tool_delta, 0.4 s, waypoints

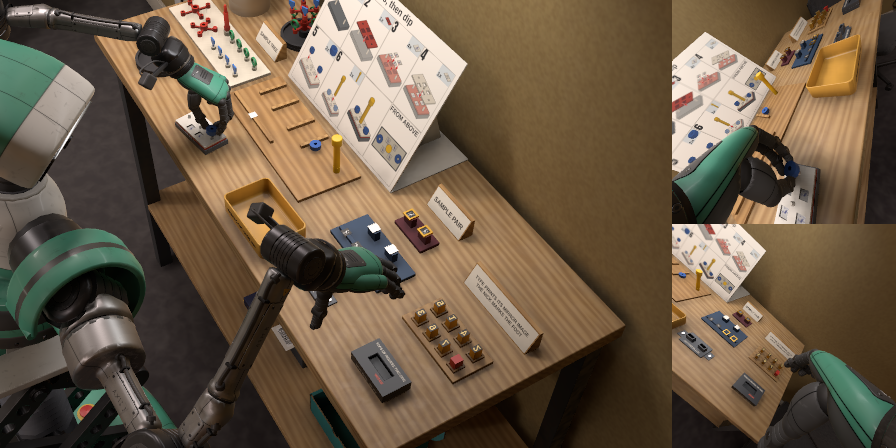R 32 1030 770, 0 100 0, 79 0 61, 96, tips 15 -12 123, 21 106 124, 4 106 125, -13 107 122, -28 104 102. L -238 1241 1373, -1 100 0, -98 -1 19, 10, tips 14 -33 124, 24 -63 126, 6 -53 125, -10 -43 56, -22 -42 51. Base. Camera 1292, 1 75 67, 100 -1 0

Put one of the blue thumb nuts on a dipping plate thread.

R500500500 L498502504500500500490t503487496i497515495m500499501r500500500l501501500 B500500500
